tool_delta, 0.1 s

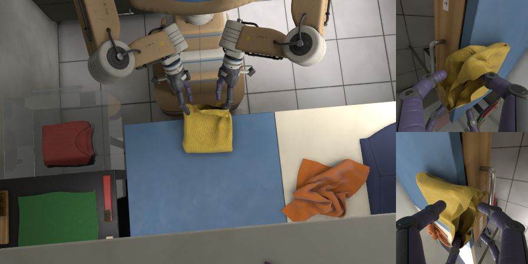R -30 1109 233, 29 73 -62, 11 61 78, 49, tips 0 -33 146, 0 33 146. L 85 1114 244, -16 73 -66, 26 -62 -74, 49, tips 0 33 146, 0 -32 147. Base. Camera 1972, 0 99 12, 100 0 0

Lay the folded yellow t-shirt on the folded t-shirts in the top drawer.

R497495491500500500509t500494500i500506500 L496505491500500500509t500505500i500495500 B500500500
